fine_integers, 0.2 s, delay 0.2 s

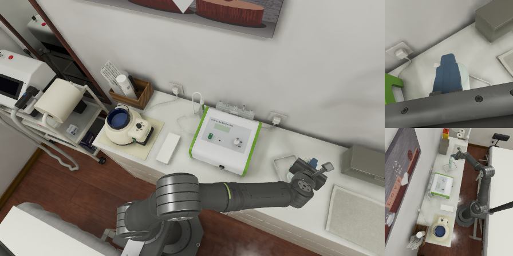R 475 -571 264, 79 -30 -53, -35 -94 1, 0. Camera 77 -306 1114, 39 24 -89, 38 -92 -9
47501,-57096,26413,25659,-4573,14142,0

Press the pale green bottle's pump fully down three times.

47529,-57056,23836,25920,-4628,13879,29
